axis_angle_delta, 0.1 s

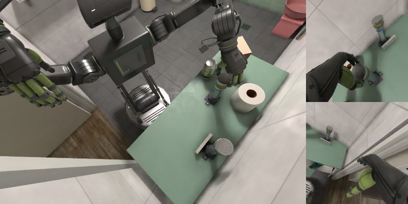R 276 -256 451, 0 0 -100, 100 0 0, 96, tips 15 -12 123, 21 106 124, 4 106 125, -13 107 122, -28 104 102. L 464 281 208, 0 -1 -100, -100 -6 0, 52, tips 15 -13 124, 24 -81 125, 6 -81 125, -10 -42 57, -21 -41 52. Camera 615 -92 743, -40 10 -91, 52 84 -14

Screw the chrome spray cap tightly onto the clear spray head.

right position: 0.0 0.0 0.0
left position: 0.0 0.2 0.0; rotation: 0.00 0.00 -1.00 24.0; gripper: 3.7; thumb: 0.1 -2.2 -0.4; index: -0.1 1.2 -0.1; middle: 0.0 1.1 -0.2; ring: 0.0 -0.1 -0.1; little: 0.0 -0.1 -0.1
